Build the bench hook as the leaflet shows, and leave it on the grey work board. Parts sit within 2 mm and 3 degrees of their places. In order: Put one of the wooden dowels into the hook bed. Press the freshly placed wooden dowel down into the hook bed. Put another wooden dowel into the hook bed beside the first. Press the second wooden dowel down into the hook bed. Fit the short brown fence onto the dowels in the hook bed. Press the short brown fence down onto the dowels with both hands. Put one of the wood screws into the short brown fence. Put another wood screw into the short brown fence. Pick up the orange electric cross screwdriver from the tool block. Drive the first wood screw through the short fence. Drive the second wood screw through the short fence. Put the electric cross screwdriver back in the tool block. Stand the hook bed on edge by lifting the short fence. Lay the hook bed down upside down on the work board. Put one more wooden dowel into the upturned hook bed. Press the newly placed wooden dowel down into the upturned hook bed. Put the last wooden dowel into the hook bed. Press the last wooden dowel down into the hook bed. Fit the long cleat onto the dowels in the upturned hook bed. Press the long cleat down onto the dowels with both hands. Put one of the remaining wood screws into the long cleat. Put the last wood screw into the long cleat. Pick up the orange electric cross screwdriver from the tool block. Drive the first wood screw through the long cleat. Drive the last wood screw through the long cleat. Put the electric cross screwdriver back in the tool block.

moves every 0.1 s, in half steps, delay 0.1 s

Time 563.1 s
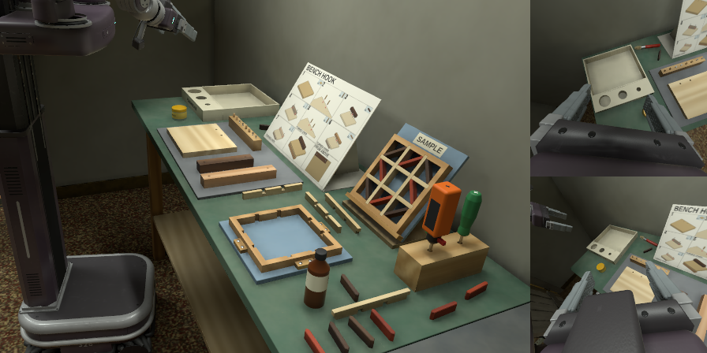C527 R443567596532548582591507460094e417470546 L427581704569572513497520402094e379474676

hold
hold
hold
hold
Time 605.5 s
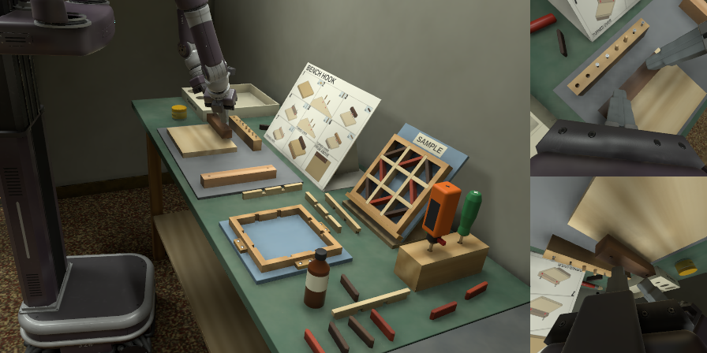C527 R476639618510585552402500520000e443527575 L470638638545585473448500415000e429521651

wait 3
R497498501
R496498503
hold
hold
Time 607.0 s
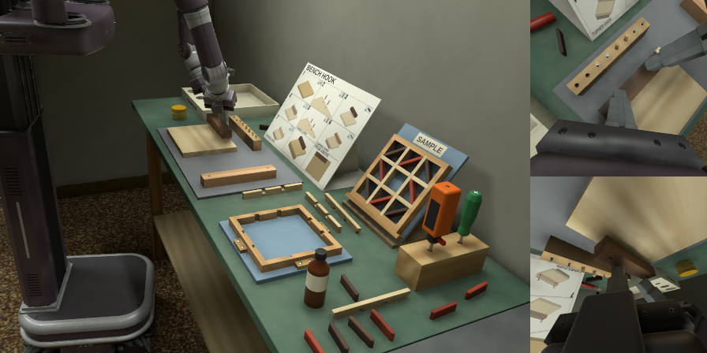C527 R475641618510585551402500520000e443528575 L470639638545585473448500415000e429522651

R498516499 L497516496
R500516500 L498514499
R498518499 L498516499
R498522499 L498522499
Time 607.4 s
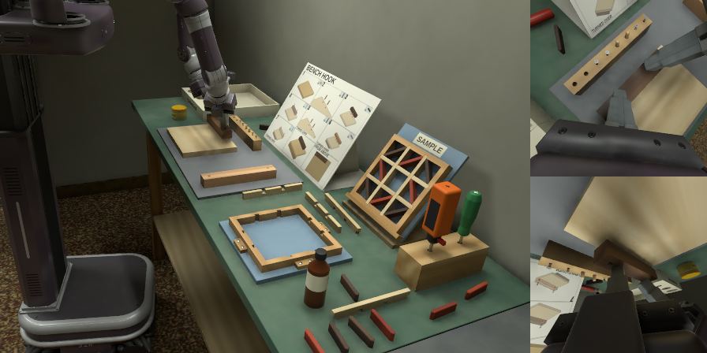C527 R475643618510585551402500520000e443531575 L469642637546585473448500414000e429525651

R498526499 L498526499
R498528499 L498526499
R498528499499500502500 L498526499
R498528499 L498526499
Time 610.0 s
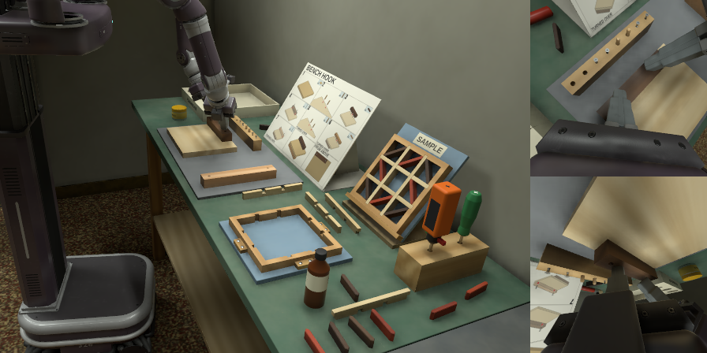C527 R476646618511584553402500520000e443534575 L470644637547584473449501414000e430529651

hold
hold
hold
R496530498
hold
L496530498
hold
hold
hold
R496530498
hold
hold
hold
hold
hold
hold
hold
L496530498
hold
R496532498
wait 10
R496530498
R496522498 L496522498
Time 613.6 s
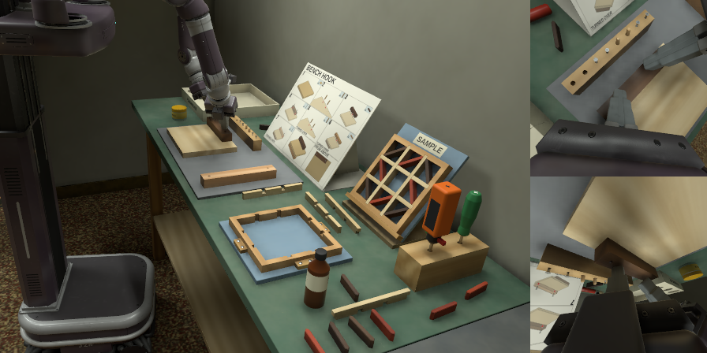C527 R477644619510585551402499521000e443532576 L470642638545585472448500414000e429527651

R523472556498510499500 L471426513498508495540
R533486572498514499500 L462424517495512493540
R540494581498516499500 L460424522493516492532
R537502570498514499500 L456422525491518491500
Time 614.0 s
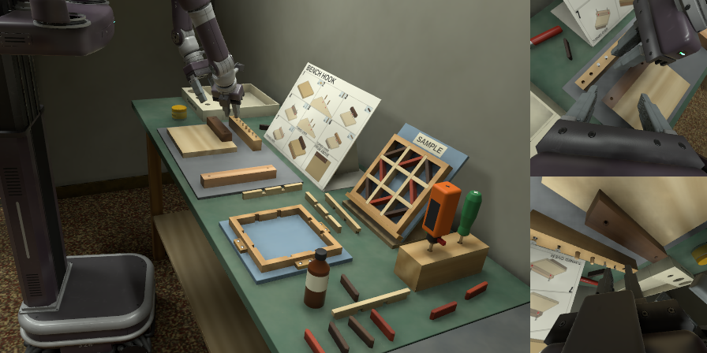C527 R483639632514586549404499529023e443529583 L463626641547582467442501418075e425512656

R526508551500512500500 L453420526491518491500
R513512527 L454422524491518491500
R505512507 L457428519492518494500
R501508498 L466444514494514495500
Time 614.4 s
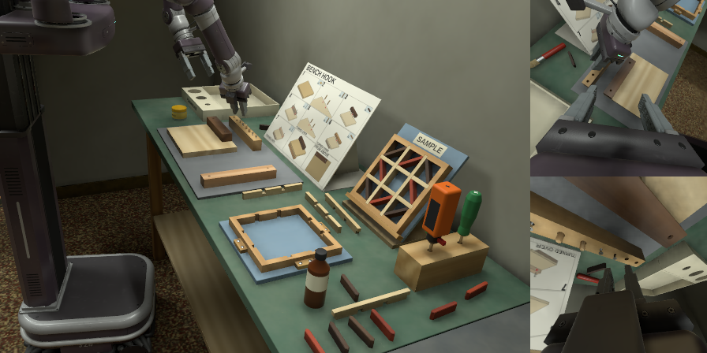C527 R488641642517587547407499536023e444534591 L454609647547577457432500427075e416498666

L479464510496508496500
L489482504
hold
hold
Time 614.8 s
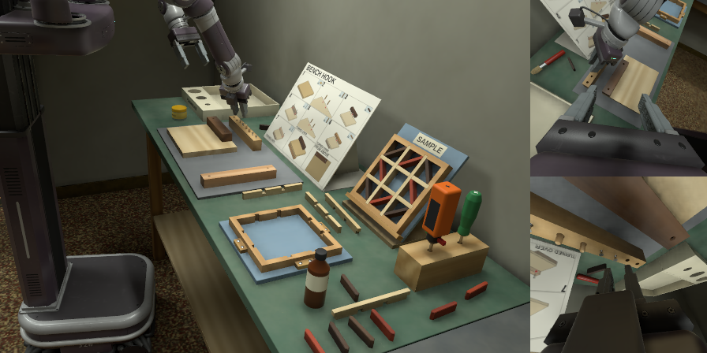C527 R488642642518586547407499536023e444535590 L450602649547574452428500430075e411491670

hold
hold
hold
hold
R497500496
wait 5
R499504497500502500500
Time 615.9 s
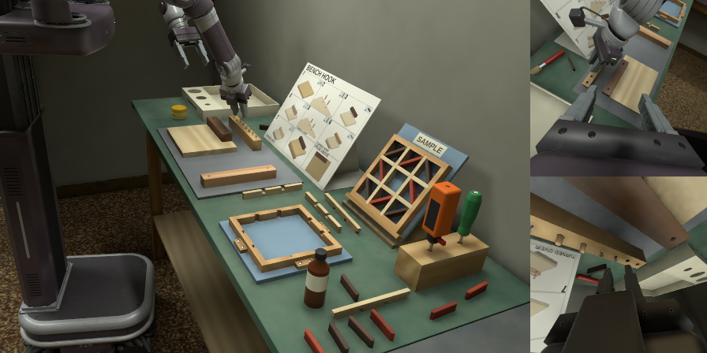C527 R488642642518586547407500536023e444535590 L450602649547574452428500430075e411491670

R499512497
R500518500
R500520500
R499518497
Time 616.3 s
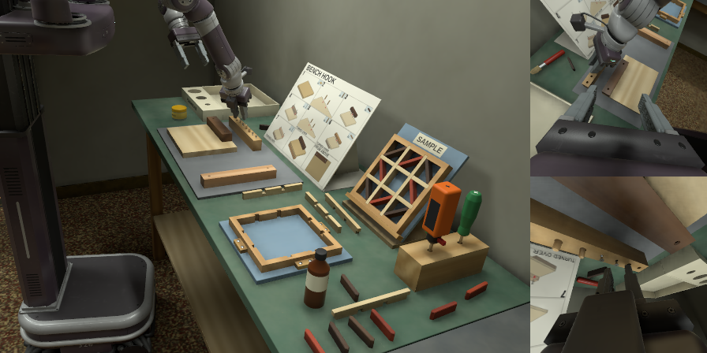C527 R488645642518586547407499537023e444538591 L450602649547574452428500430075e411491670

R499510497
R497504496
hold
hold
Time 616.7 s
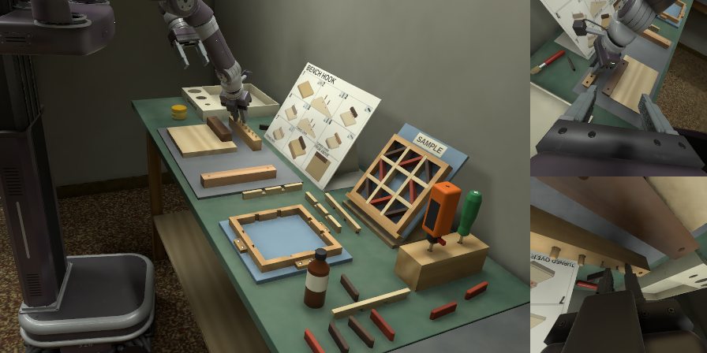C527 R488648642518586547407499537023e444542590 L450602649547574452428500430075e411491670

R498498499500500500477
hold
hold
hold
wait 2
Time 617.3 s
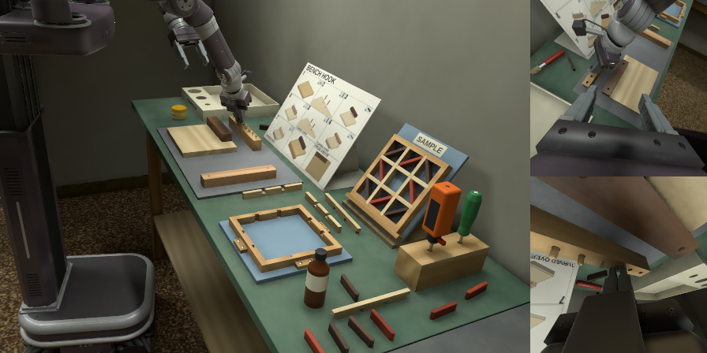C527 R488648642518587547407499537006e444542590 L450602649547574452428500430075e411491670

R497488496
R497476496
R497460496
R495448497
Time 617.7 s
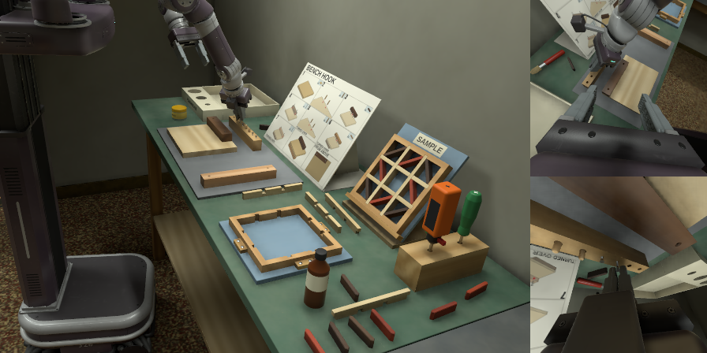C527 R488644642518586547407499537006e444539590 L450602649547574452428500430075e411491670

R482448496
R464456491
R439472483
R419484479
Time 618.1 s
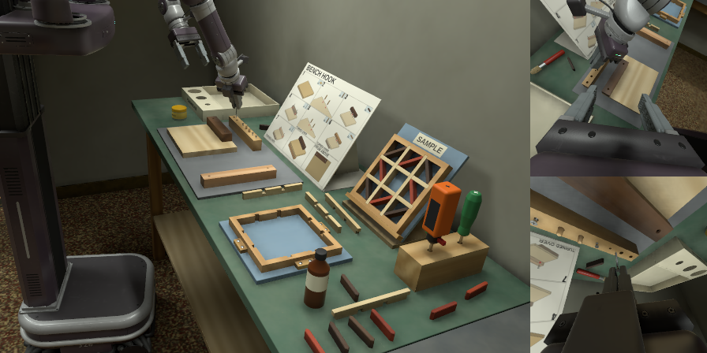C527 R483634641518586547407500537006e442527591 L450602649547574452428500430075e411491670

R409490477500498500500
R409494477
R428496482
R455498487
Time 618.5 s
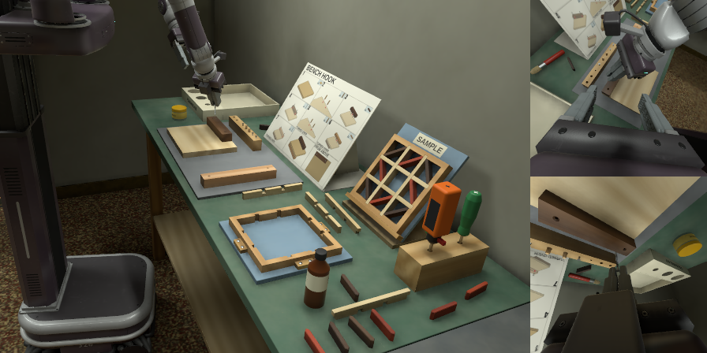C527 R465632637519586547407500536006e430521587 L450602649547574452428500430075e411491670

R477500493
hold
hold
hold
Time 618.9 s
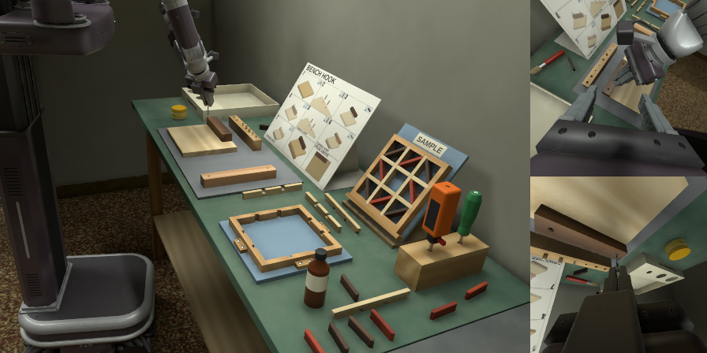C527 R461632636518587547407500536006e426520586 L450602649547574452428500430075e411491670

hold
hold
hold
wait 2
R500500504
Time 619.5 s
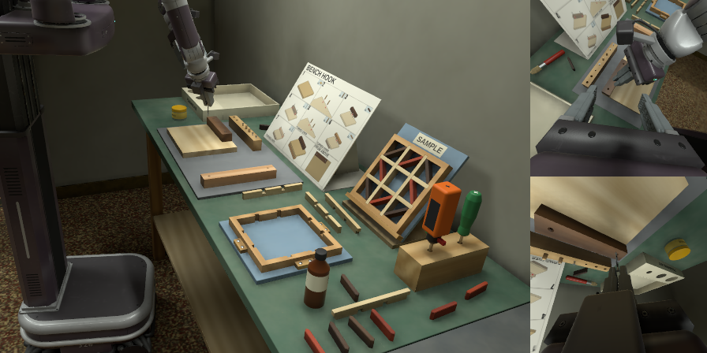C527 R461632636518587547407500536006e426520586 L450602649547574452428500430075e411491670

R504504513
R511508523
R513510531
R512510526
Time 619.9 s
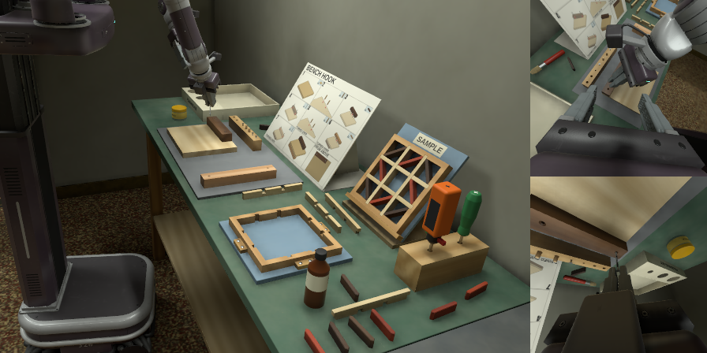C527 R463634640518587547407500536006e427522589 L450602649547574452428500430075e411491670

R507510517
R503508508
R500506500
R499508497
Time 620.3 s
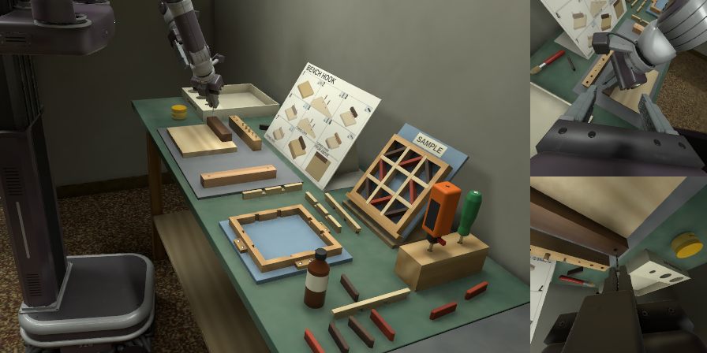C527 R464636644518587547407500536006e429526592 L450602649547574452428500430075e411491670

R499510497
R498508499
R498504499
R497502496
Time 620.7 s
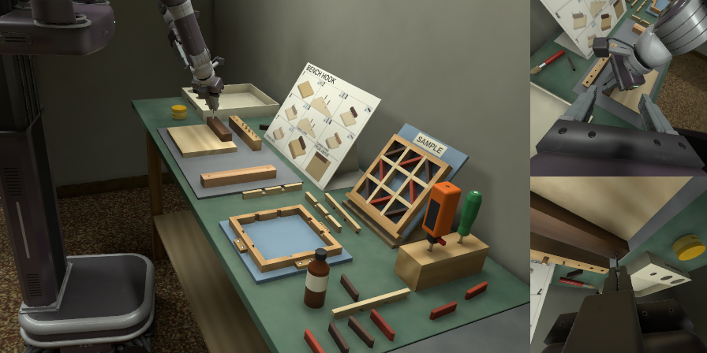C527 R465639644518587547407500536006e429528592 L450602649547574452428500430075e411491670

hold
hold
R498502499
R498510499
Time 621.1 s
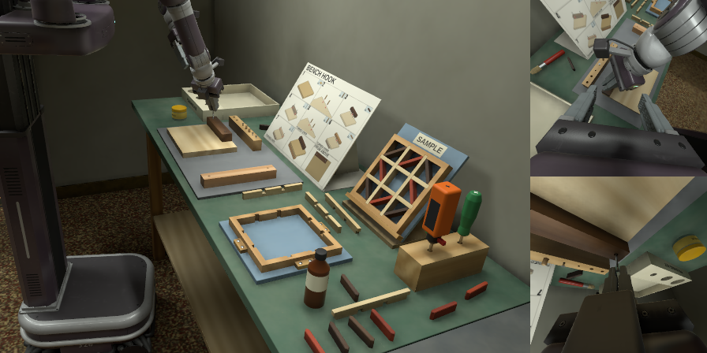C527 R464639644518586547407500536006e429528592 L450602649547574452428500430075e411491670

R499518497
R499522497
R499518497
R498512499500500500517
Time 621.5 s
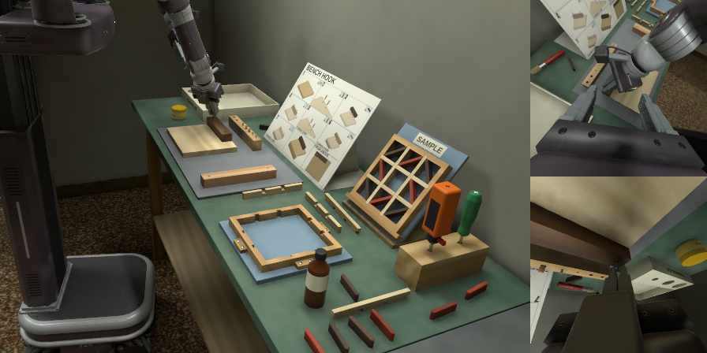C527 R464643644518587547407500536006e429532592 L450602649547574452428500430075e411491670

hold
hold
hold
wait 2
R499490497
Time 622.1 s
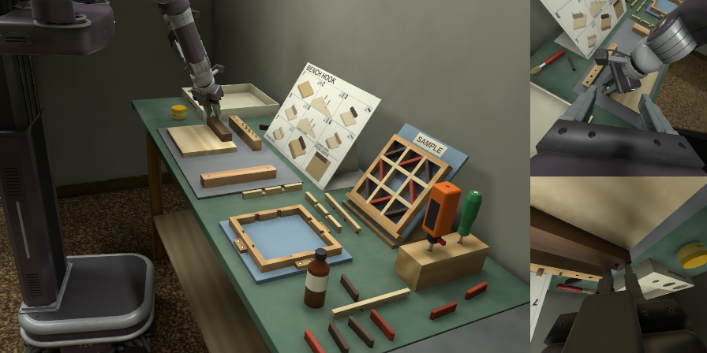C527 R464645644518587547407500536023e429534592 L450602649547574452428500430075e411491670

R500480496
R511472492
R529470488
R550480480
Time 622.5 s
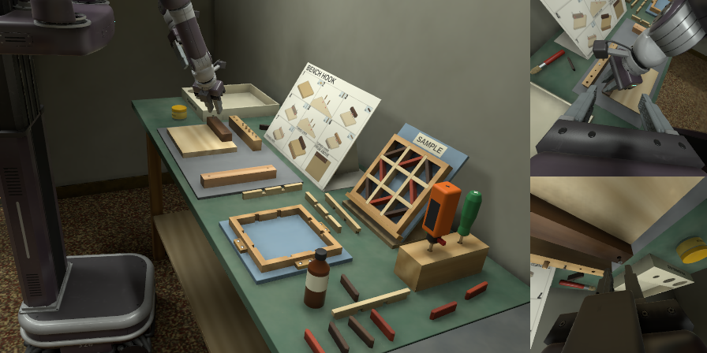C527 R467640643518587547407500536023e430530592 L450602649547574452428500430075e411491670

R571490475
R580496471
R578500470
R564506476
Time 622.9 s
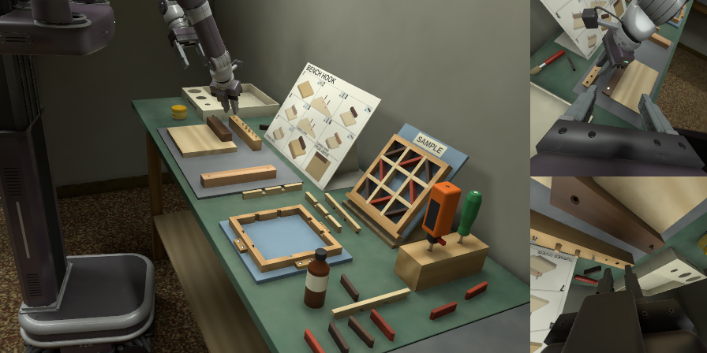C527 R482639638517587547407499536023e440529589 L450602649547574452428500430075e411491670

R544510484
R522510491
R507510495
hold
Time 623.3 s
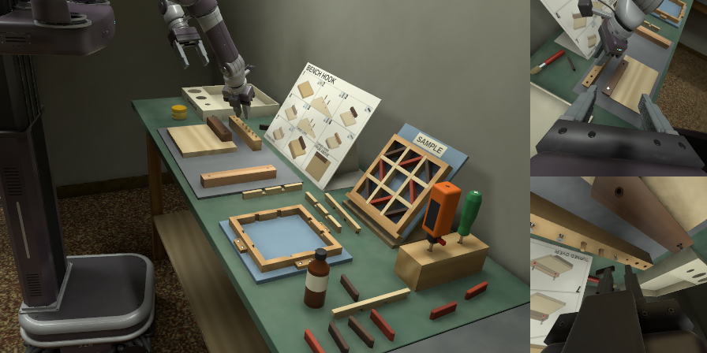C527 R491641635517587547407499536023e447534586 L450602649547574452428500430075e411491670

hold
hold
R498498499
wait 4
R498504499500502500500
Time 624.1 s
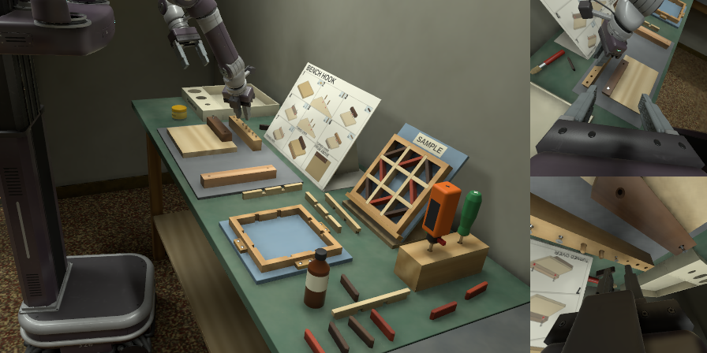C527 R491642635518587547407500536023e447535586 L450602649547574452428500430075e411491670

R500510500
R500516500498500499500
R498520499
R496518498
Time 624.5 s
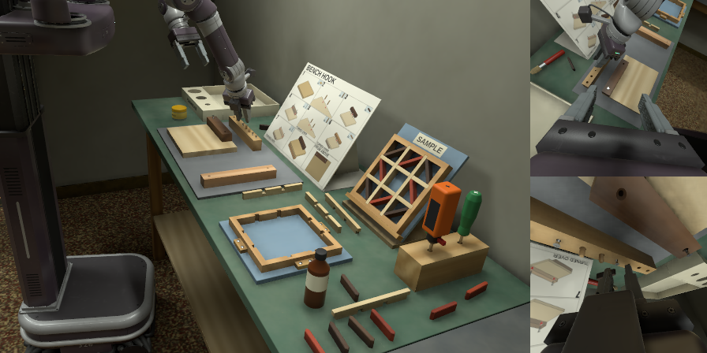C527 R491645636518587546407500536023e446537587 L450602649547574452428500430075e411491670

R501510498
R499504497
hold
hold
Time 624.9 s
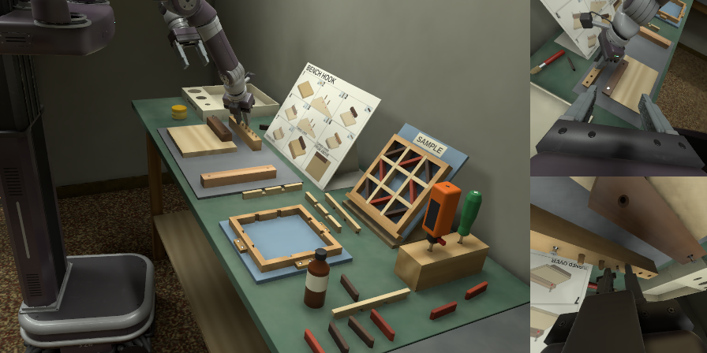C527 R491648636518587546407500537023e446541587 L450602649547574452428500430075e411491670

R499498497500502500477
hold
R496498498
hold
hold
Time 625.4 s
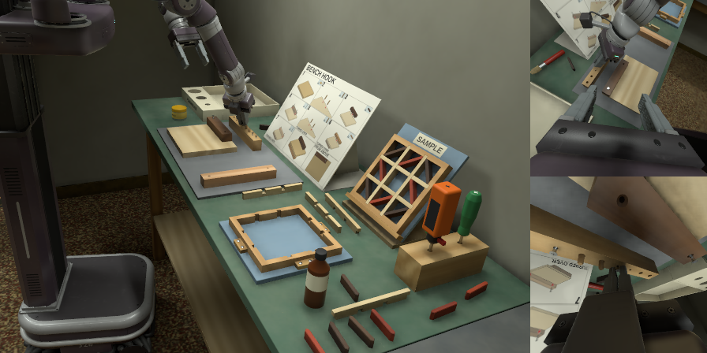C527 R491648636518587546407500537006e446540587 L450602649547574452428500430075e411491670

hold
R497486496
R497472496
R497454496
R495442493
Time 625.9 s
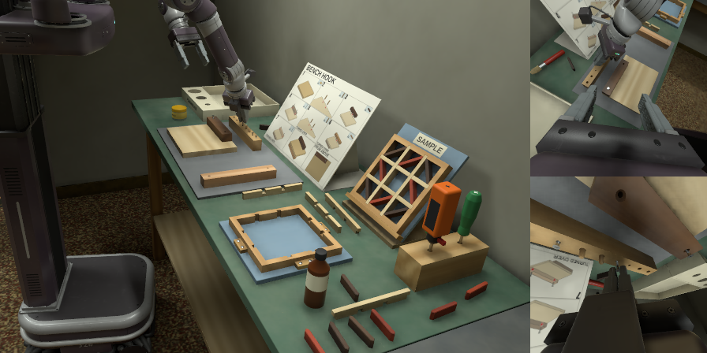C527 R491644636519587546407500537006e446538587 L450602649547574452428500430075e411491670

R485448477
R472460457
R458474432
R447486413499498502500
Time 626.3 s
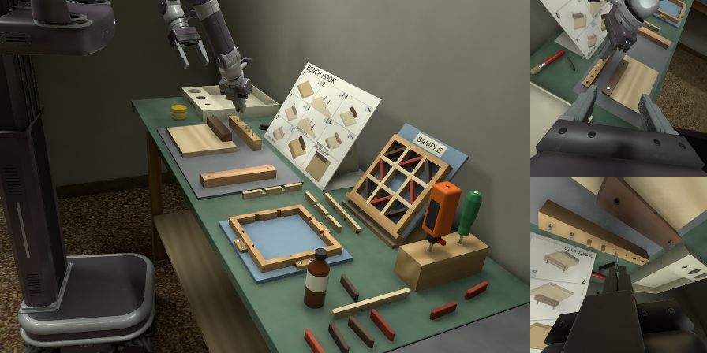C527 R488634629519587546407500537006e445525585 L450602649547574452428500430075e411491670

R446494408
R446496411
R457496429
R471498454500498500500
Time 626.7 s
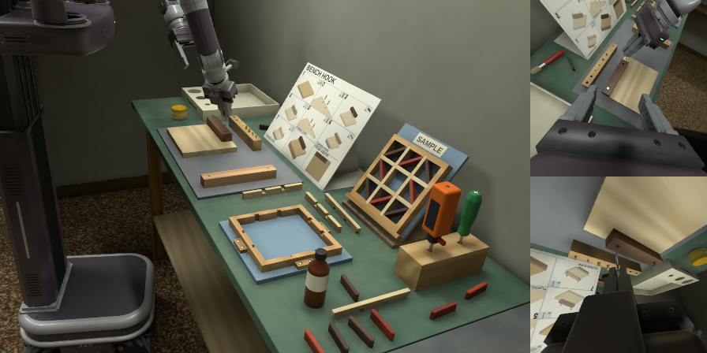C527 R477632610518587546407500537006e441518573 L450602649547574452428500430075e411491670

R485500477
hold
R497498496
hold
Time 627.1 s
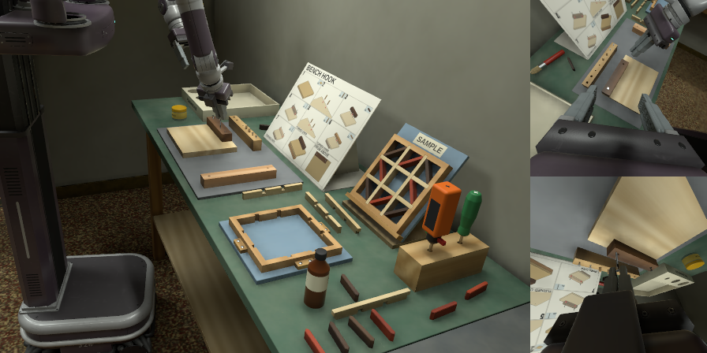C527 R474632606518587546407500536006e439517569 L450602649547574452428500430075e411491670

hold
R498498499
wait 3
R502502505
R504504515
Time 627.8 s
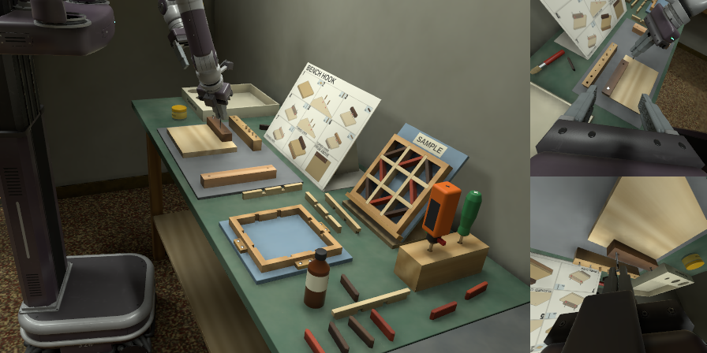C527 R474632606518587546407500536006e439517569 L450602649547574452428500430075e411491670

R509508527
R512510533500502500500
R510512530
R505510521
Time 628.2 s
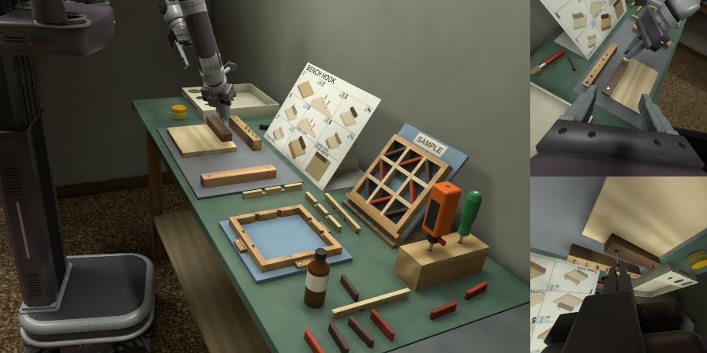C527 R477634612518587546407500537006e440520573 L450602649547574452428500430075e411491670

R504508509
R500508500
R498508499
R498510499
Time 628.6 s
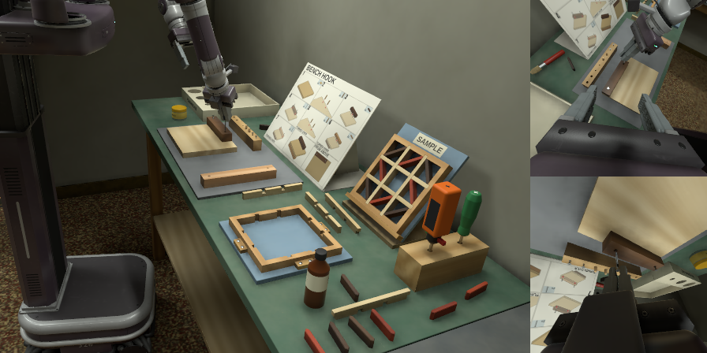C527 R477637614518587546407500537006e441523575 L450602649547574452428500430075e411491670

R499508497
R499504497
hold
hold
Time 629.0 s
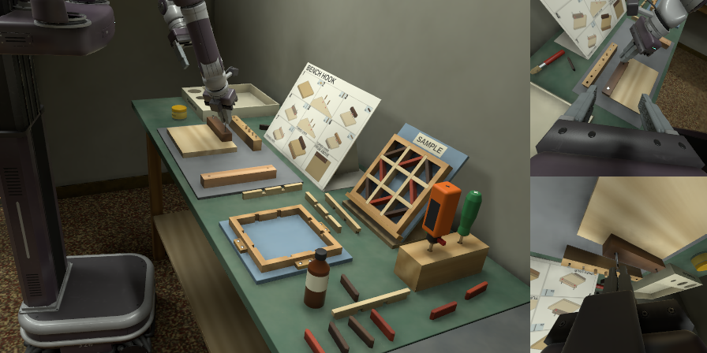C527 R478639614518587546407500537006e441525575 L450602649547574452428500430075e411491670

hold
R496504498 L497504501496496503500
R496510498 L496512503493490505500
R498518499 L496520507489484508500
R498522499 L495528511487478512500
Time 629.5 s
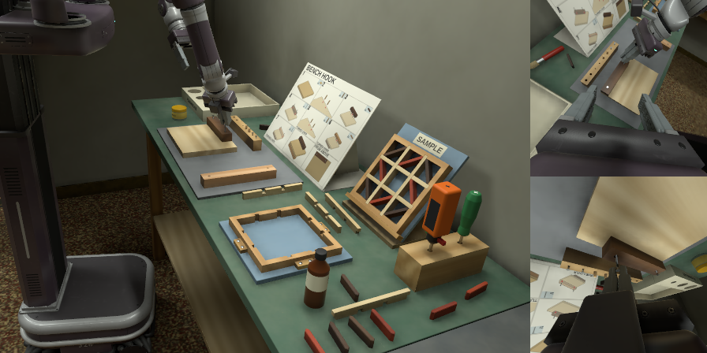C527 R477641614518587546407500537006e441526575 L450604650547574452432495427075e412493671

R498520499 L494532513485474513500
R499512497500500500517 L491532513484472514500
R499504497 L493532514484472514500
R498498499500500500540 L494532513485474513500
